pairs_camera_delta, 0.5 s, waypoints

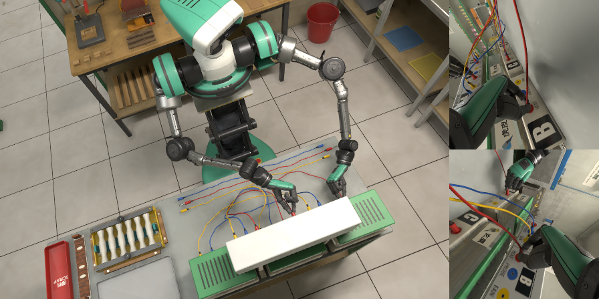R 246 223 1129, 32 95 -6, 95 -31 11, 0, tips 15 39 124, 16 56 126, 7 44 65, -10 42 58, -22 41 52. L 506 202 1317, 37 93 -6, 93 -37 -1, 0, tips 15 -38 124, 16 -56 126, 6 -44 68, -10 -41 60, -22 -40 54. Base. Camera 1370, -12 -45 -88

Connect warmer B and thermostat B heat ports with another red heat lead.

R: position x=-1 y=-1 z=+0 rotation rx=+0.0 ry=+0.1 rz=+0.0 grip=+10 thumb thumb_x=+0 thumb_y=-10 thumb_z=+0 index index_x=-1 index_y=+9 index_z=-1 middle middle_x=+0 middle_y=-1 middle_z=+9 ring ring_x=+0 ring_y=-2 ring_z=+8 little little_x=+0 little_y=-1 little_z=+4 | L: position x=+0 y=+0 z=+0 rotation rx=-0.1 ry=+0.0 rz=-0.1 grip=+10 thumb thumb_x=+0 thumb_y=+9 thumb_z=+0 index index_x=-1 index_y=-8 index_z=-1 middle middle_x=+0 middle_y=+0 middle_z=+6 ring ring_x=+0 ring_y=+0 ring_z=+4 little little_x=+0 little_y=+0 little_z=+4 | base forward=-1 left=+0 turn_left=+0.0
